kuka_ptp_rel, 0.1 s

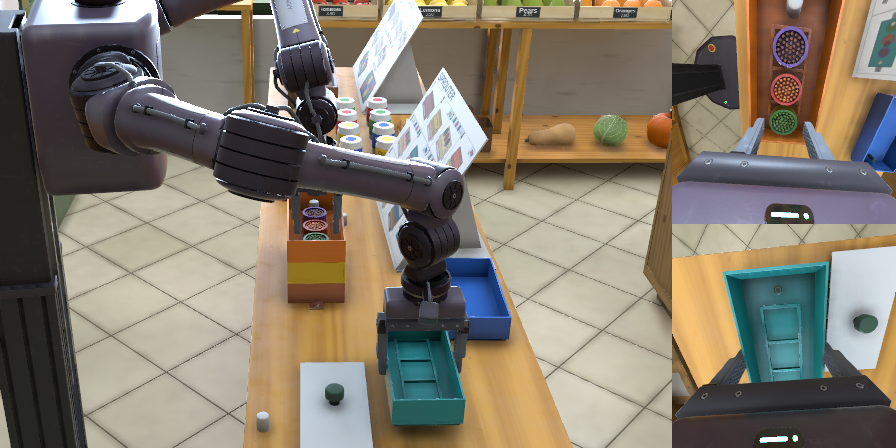R joints 102 59 -124 93 -67 5 -138, 482 -365 60, 0 0 -100, -99 15 0, 99. L joints 110 3 -111 104 -66 14 -89, 384 -49 137, 1 0 -100, 99 -15 1, 55. Torso joints 770. Base. Camera 137 -1403 840, 18 87 -45, 98 -19 2

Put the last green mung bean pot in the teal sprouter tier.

R: PTP_REL {A1 1.37, A2 -0.86, A3 1.63, A4 2.72, A5 -2.34, A6 0.34, A7 3.40}
R: GRIP(87.9)
L: PTP_REL {A1 1.49, A2 3.48, A3 0.33, A4 2.10, A5 -0.87, A6 1.08, A7 -1.01}
